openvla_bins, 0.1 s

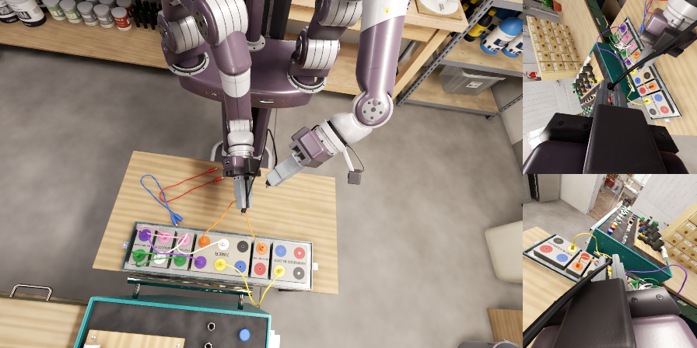R -46 79 690, 6 98 -16, -70 -7 -71, 11. L 29 8 547, -74 56 36, 45 2 90, 11. Base. Camera 873, 11 -41 -90

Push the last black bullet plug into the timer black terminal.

129 140 129 145 133 131 0 136 135 133 141 121 118 1 128 128 128
